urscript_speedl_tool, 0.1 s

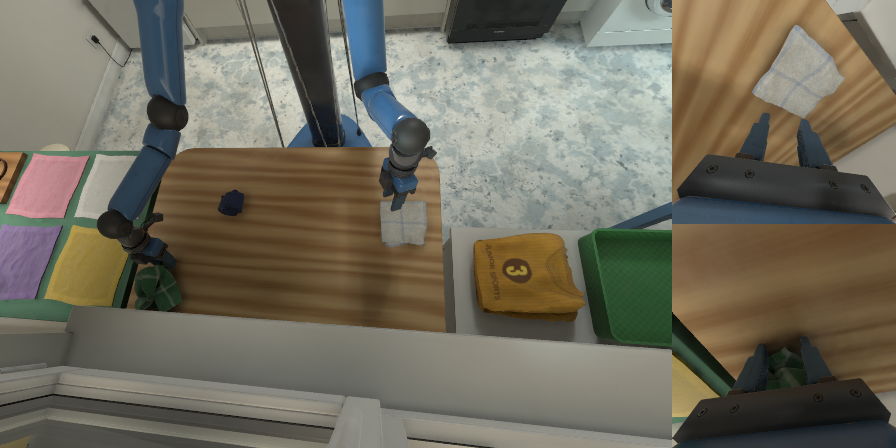R -653 875 190, -3 97 -24, 99 0 -13, 45. L 62 773 325, -13 97 -23, 37 -17 -91, 40. Base. Camera 1028, -11 94 32, 99 12 0

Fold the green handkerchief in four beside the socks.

speedl(in_tool([0.000, 0.000, 0.000, 0.00, 0.00, 0.00]), a=5) # right
rq_move(147) # right
speedl(in_tool([0.000, 0.000, 0.000, 0.00, 0.00, 0.00]), a=5) # left
rq_move(147) # left
set_base([0.000, 0.000, 0.00])
